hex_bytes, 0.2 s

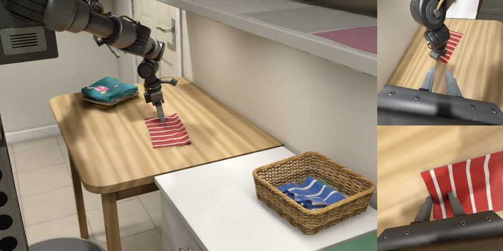R -124 676 1620, 20 98 0, 19 -4 -98, 40. L -282 433 1720, 56 72 -41, -80 33 -51, 26. Camera 691, -1 40 91, 100 2 0

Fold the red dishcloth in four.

80182C806800800800BAB800800800800800800C3B
